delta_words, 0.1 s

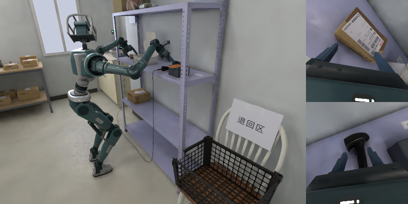R 145 309 1577, 66 71 26, 38 -1 -93, 62. L -237 336 2100, 48 77 43, 84 -26 -47, 110. Base. Camera 1406, -1 40 92, 100 3 0

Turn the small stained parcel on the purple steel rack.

R away 1 tipaway 0 L left 20 down 9 near 11 cw 4 tipleft 2 B500500500
